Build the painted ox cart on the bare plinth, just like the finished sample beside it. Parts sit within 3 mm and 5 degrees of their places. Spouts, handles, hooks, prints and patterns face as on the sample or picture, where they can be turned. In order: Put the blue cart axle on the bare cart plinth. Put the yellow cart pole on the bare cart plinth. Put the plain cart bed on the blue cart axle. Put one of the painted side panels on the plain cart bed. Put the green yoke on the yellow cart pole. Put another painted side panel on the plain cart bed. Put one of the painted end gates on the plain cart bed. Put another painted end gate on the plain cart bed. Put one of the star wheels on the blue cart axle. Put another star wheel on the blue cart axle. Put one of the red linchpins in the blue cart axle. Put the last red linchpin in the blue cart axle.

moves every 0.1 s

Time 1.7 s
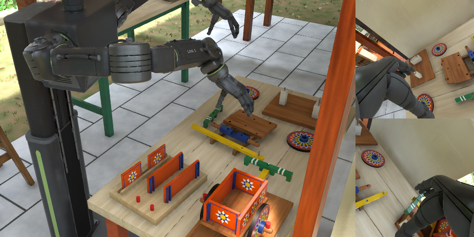C532 R544659514500600500595500470081t513490603i518589604m503590605r489590602l476588586e474598464 L543636610500600500405500530081t513510603i518411604m503410605r489410602l476412586e475608675

R499500500 L499500500
hold
Li501500500r500509501l500502501
Lm501500500r500536496l502520506
Li502500500m502500500r502554473l505545497
Lr502546457l506553474
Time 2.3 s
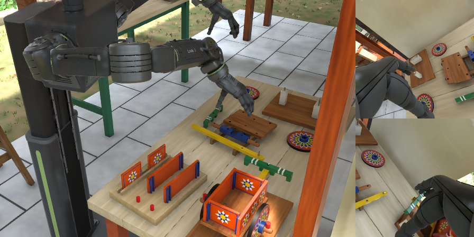C532 R544659514500600500595500470081t513490603i518589604m503590605r489590602l476588586e474598464 L543636610500600500405500530081t513510603i519411604m504410605r489444598l478432591e475608675

Lr502523461l504535460
hold
Lr500500493l500499486
Lr500501497l500499496
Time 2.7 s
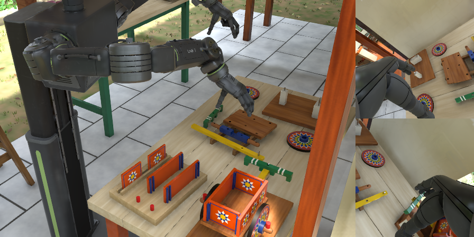C532 R544659514500600500595500470081t513490603i518589604m503590605r489590602l476588586e474598464 L543636610500600500405500530081t513511603i520411604m505410605r491467559l482467552e475608675

Lr500499496l500500498
Ri501500500r500491501l500498501 Lr500499497
Rm501500500r500464495l502480506 Lr500500499
Ri502500500m502500500r502446473l505455497 Lr500500499
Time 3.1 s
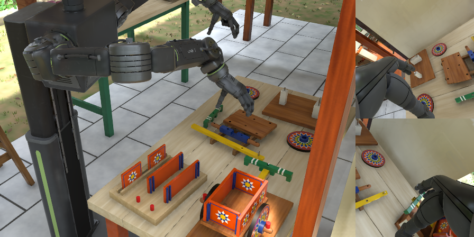C532 R544659514500600500595500470081t513490603i518589604m503590605r489578603l477583588e474598464 L543636610500600500405500530081t513511603i520411604m505410605r491466556l482467551e475608675

Rr502455456l506448474
Rl504465460 Lr500499500
hold
Rl500499486
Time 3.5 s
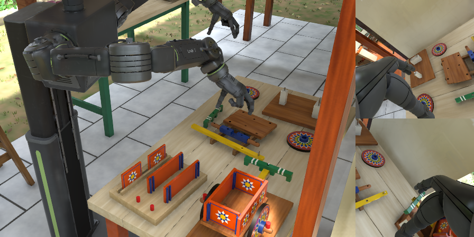C532 R544659514500600500595500470081t513489603i520589604m505590605r491533560l482532555e474598464 L543636610500600500405500530081t513511603i520411604m505410605r491466556l482467550e475608675

Rr500500498l501500498
Rr500500498l500500498 B503504496
Rl501500498 B509513484
Rr500500498 B518525469
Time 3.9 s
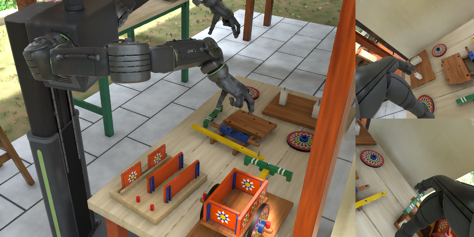C532 R545658512500600500595500468081t513489603i520589604m505590605r491533558l482532551e474598464 L545635608500600500405500532081t513511603i520411604m505410605r491466556l482467550e479608675

Rr500500498l500500499 B527536456
R503503502 B533543448
L502503501 B535546444
B534545445
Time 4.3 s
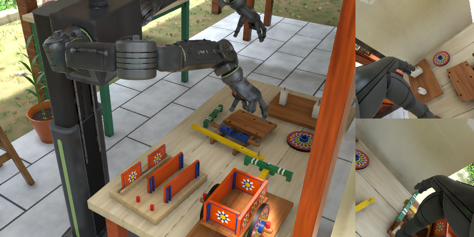C532 R555659506500600500589500455081t513489603i520589604m505590605r491533556l482532550e477598468 L570636601500600500411500545081t513511603i520411604m505410605r491466556l482467550e513608676

B530540451
B523531462
B515520476
B506508490
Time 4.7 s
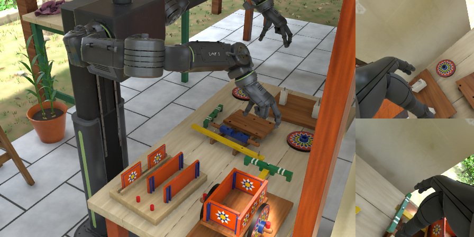C532 R563659499500600500583500444081t513489603i520589604m505590605r491533556l482532550e480598470 L589636591499600500417499556081t513511603i520411604m505410605r491466556l482467550e540608673

hold
hold
hold
hold
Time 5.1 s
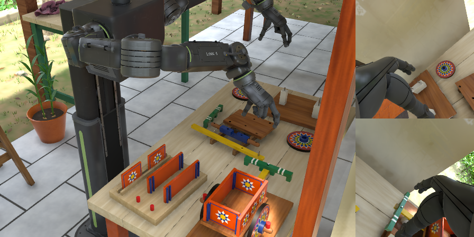C532 R561658498500600500583500444081t513489603i520589604m505590605r491533556l482532550e480598470 L587636591500600500417500556081t513511603i520411604m505410605r491466556l482467550e541608673

hold
hold
hold
hold
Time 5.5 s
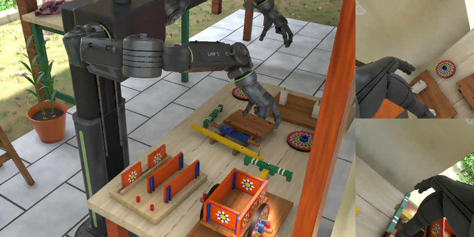C532 R562659499500600500583500444081t513489603i520589604m505590605r491533556l482532550e480598471 L588636591500600500417500556081t513511603i520411604m505410605r491466556l482467550e541608673

hold
L498502499500501500500i500501500
L494509494500507500500t500494501i500509501m500506500
L488517487500515500500t500489501i500514501m500512500
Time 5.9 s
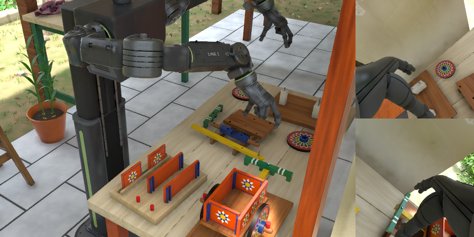C532 R562659499500600500583500444081t513489603i520589604m505590605r491533556l482532550e480598471 L588637590500600500418500557081t513510604i520414605m505411605r491466556l482467550e541608673

L483528479500525500500t500489501i500514501m500512500
L479537473500533500500t500487500i500512500m500512500
L476542469500537500500t500488500i500511500m500512500e510503493
L474544467499539500500t500487500i500511500m500512500
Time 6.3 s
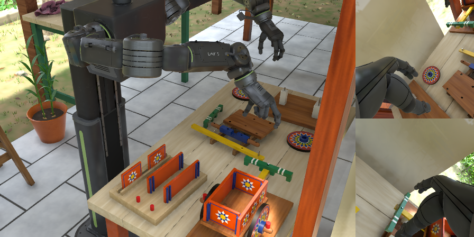C532 R562659499500600500583500444081t513489603i520589604m505590605r491533556l482532550e480598471 L582647582500600501441499581053t513494604i520430605m505427605r491466556l482467550e542608671

L474545466499539500500t500488500i500505500m500512500
L474545466499539500500t500496500i500505500m500505500
L474545467499540500500t500497500m500505500
L474545467499540500500t500501500i500502500m500501500
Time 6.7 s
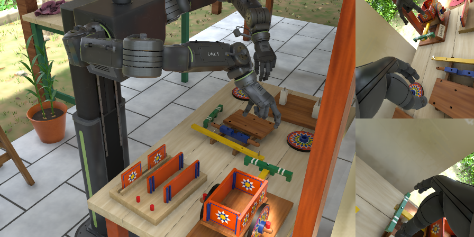C532 R562659499500600500583500444081t513489603i520589604m505590605r491533556l482532550e480598471 L573662571500600501483499598035t513485605i520438606m505437605r491466556l482467550e549607664

L474544467499540500500t500492499i500505499m500505499r500500499l501500499
L474545466499539500500t500499500i500501500m500501500l501500500
L474545466499539500500t500494499i500503499m500503499l500500499
L474545466499539500500t500501500i500498500m500499500l500500501e526516447
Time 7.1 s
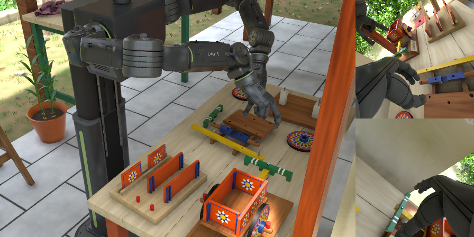C532 R562659499500600500583500444081t513489603i520589604m505590605r491533556l482532550e480598471 L565677560500600501528499596029t513482604i520441605m505440605r492466555l482467550e559609650

L475546468499537500500l500500501e523521445
Re500500500 L477546471499534500500l501500500e518525447
L483542479499524500500e511525460
L489535488499515500500e506520473
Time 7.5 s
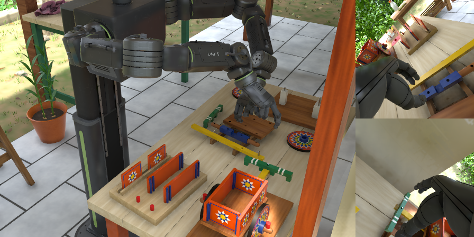C532 R562659498500600500583500444081t513489603i520589604m505590605r491533556l482532550e480598471 L558692550500600501563500578030t513482604i520439605m505439605r492466555l482467550e565616633

L494523495r500500501e502514488
Le501506494
hold
hold
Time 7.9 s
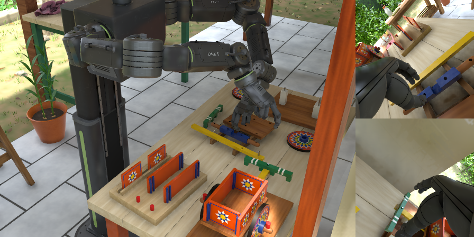C532 R562659499500600500583500444081t513489603i520589604m505590605r491533556l482532550e480598471 L557697549500600500567500574031t513482604i520439605m505439605r492466556l483467550e566619629

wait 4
L498501501
hold
hold
hold
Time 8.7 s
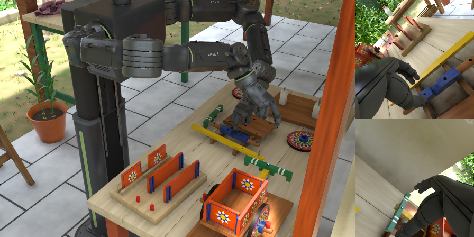C532 R562659498500600500583500444081t513489603i520589604m505590605r491533556l482532550e480598471 L556697549500600500567500574031t513482604i520439605m505439605r492466556l483467550e566619629

hold
L499508501
L499516501
L499522501501500500500
L499524501t500498500i500502500m500502500
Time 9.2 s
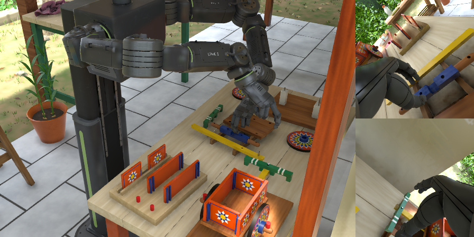C532 R562659499500600500583500444081t513489603i520589604m505590605r491533556l482532550e480598471 L556701549500600500567500574031t513482604i520439605m505439605r492466556l483467550e566622629

L499523501t500496500i500504500m500504500
L499519500
L500513500t500496500i500504500m500504500
Lt500497500i500504500m500504500
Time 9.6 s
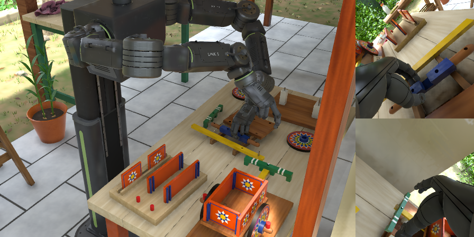C532 R562659499500600500583500444081t513489603i520589604m505590605r491533556l482532550e480598471 L556708550500600501567500574023t513479604i520443605m505443605r492466556l483467550e565625627

Lt500497500i500504500m500504500
Lt500497500i500504500m500504500
Lt500499500i500504500m500504500
Li500499500m500499500
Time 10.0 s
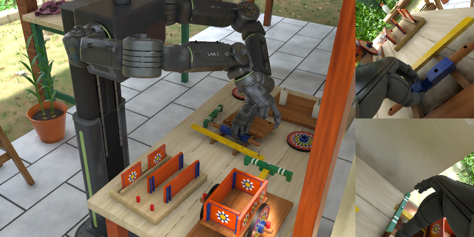C532 R562659498500600500583500444081t513489603i520589604m505590605r491533556l482532550e480598471 L557708550500600501567500574018t513477605i520447605m505447605r492466556l483467550e565626627

Lt500495498i500501499m500501499r500500499
Lt501489497i499503499m500503498r500500497l500500498
Lt501488497i499505499m500505498
Lt501490498m500506498
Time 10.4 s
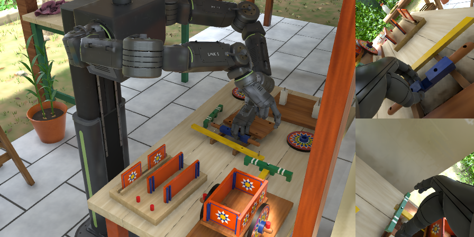C532 R562659498500600500583500444081t513489603i520589604m505590605r491533556l482532550e480598471 L557709550500600501567500574016t513475604i520446605m505446605r492466553l482467548e565626627

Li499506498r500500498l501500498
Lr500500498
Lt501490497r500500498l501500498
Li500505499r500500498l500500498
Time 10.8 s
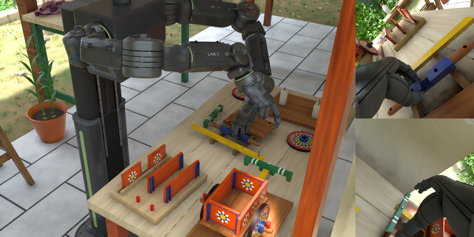C532 R562659498500600500583500444081t513489603i520589604m505590605r491533556l482532550e480598471 L557709550500600501567500574016t513476604i519447605m506447605r492466551l483467546e565626627

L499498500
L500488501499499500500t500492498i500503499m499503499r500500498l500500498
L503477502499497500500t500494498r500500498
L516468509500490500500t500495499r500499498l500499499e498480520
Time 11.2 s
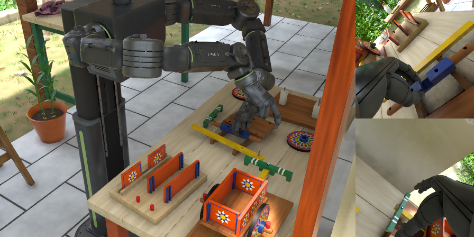C532 R562659498500600500583500444081t513489603i520589604m505590605r491533556l482532550e480598471 L557704550500600500565500576016t513476604i520447605m505447605r492467549l482467544e565624628

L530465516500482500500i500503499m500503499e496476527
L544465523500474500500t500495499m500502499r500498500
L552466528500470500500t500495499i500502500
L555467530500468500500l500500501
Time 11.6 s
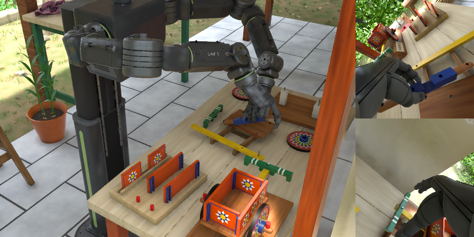C532 R562659499500600500583500444081t513489603i520589604m505590605r491533556l482532550e480597471 L572692557500600500541500591017t513476604i520447605m505447605r492465549l482466544e563617639

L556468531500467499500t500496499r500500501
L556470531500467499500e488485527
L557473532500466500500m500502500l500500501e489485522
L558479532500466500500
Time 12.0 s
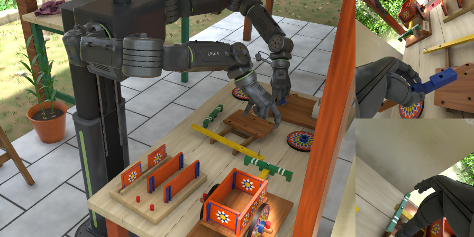C532 R562659499500600500583500444081t513489603i520589604m505590605r491533556l482532550e480597471 L591682568500600500504500600017t513477604i520447605m505447605r492465550l482466545e559612649

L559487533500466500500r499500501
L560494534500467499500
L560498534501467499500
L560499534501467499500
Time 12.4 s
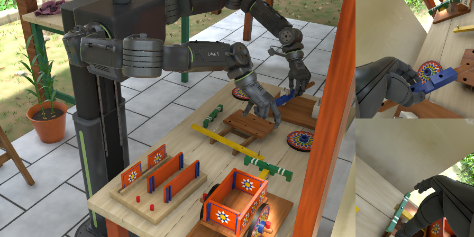C532 R562659499500600500583500444081t513489603i520589604m505590605r491533556l482532550e480598471 L612680579500600500466500594017t513476604i520447605m505447605r491465550l482466546e558611652

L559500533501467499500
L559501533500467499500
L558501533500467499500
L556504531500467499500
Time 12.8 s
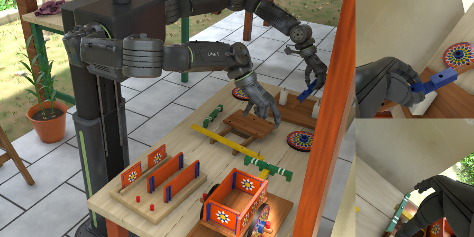C532 R562659499500600500583500444081t513489603i520589604m505590605r491533556l482532550e480598471 L632680590499600499433500574017t513476604i520447605m505447605r491465550l482466546e559611649

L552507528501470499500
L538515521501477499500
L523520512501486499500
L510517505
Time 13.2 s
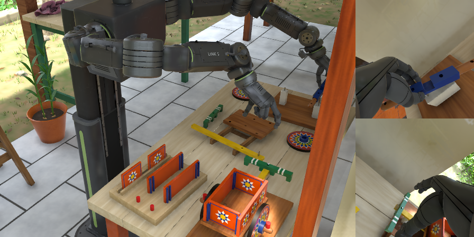C532 R562659499500600500583500444081t513489603i520589604m505590605r491533556l482532550e480598471 L644684596499600500417499555017t512477604i520447605m505446606r491465550l482466546e562614641

hold
L500504500
hold
L499501499500500499500t502496499i499500499
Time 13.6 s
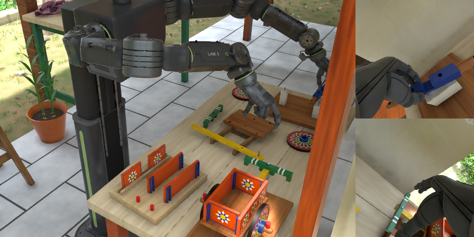C532 R562659499500600500583500444081t513489603i520589604m505590605r491533556l482532550e480597471 L645686597500600500416500555017t512477604i520448605m505446606r491465550l482466546e563616640

hold
hold
L498500500
hold
